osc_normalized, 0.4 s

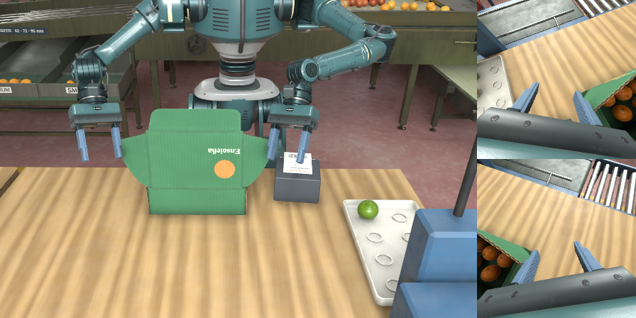R 575 -369 179, 60 15 -78, 45 -87 18, 67. L 614 59 181, 57 -25 -78, -61 -77 -19, 67. Base. Camera 1518 -134 692, -87 8 -49, 9 100 1

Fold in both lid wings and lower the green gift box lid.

[-0.139, 0.206, 0.019, -0.128, -0.061, 0.291, -0.24, -0.167, -0.184, 0.016, 0.114, -0.069, -0.284, -0.24, 0.000, 0.000, 0.000]
